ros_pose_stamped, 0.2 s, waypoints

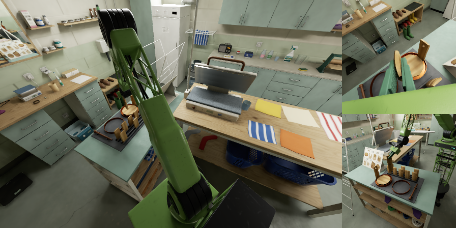R 992 -133 303, 81 -4 -59, -5 -100 1, 13. Base. Camera 2 141 952, 54 -47 -69, -66 -75 0
pose: {position: {x: 0.9916, y: -0.1326, z: 0.3031}, orientation: {x: 0.891, y: -0.019, z: 0.454, w: 0.014}}
gripper: {position: 0.0125}
base: {forward: 0.0000, left: 0.0000, turn_left: 0.000}

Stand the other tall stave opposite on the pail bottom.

pose: {position: {x: 1.0173, y: -0.1158, z: 0.2711}, orientation: {x: 0.889, y: 0.064, z: 0.453, w: -0.035}}
gripper: {position: 0.0081}
base: {forward: 0.0002, left: 0.0001, turn_left: 0.000}
